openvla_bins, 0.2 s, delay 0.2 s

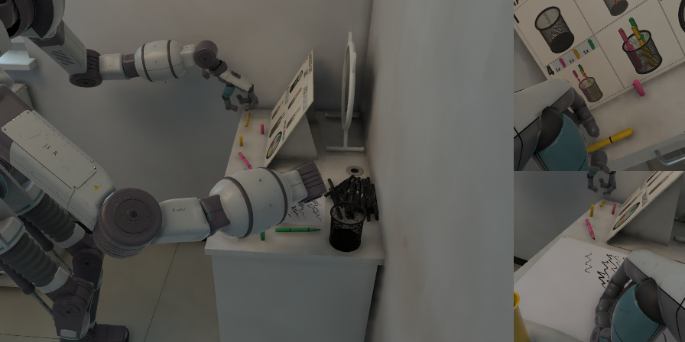R 41 124 1335, -32 75 57, 11 -57 81, 0, tips 24 49 133, 28 63 134, 9 56 79. L -61 -233 1770, 3 82 58, -100 4 -1, 10, tips 24 -36 133, 26 -79 136, 9 -54 93. Base. Camera 864, -2 -82 -57

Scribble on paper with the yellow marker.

128 128 128 128 128 128 0 128 128 128 128 128 128 128 128 128 134 136 140 128 127 128 22 128 128 128 128 128 128 128 128 128 128 128 128
